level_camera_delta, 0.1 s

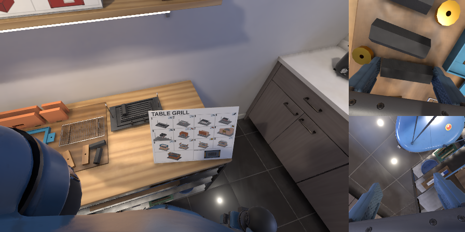R 242 749 16, 0 100 0, -97 0 23, 94. L -669 790 295, 0 100 0, -44 0 90, 92. Base. Camera 1679, 0 81 59, 100 0 0

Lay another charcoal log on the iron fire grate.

R500500500 L500500500500500500483 B500500500
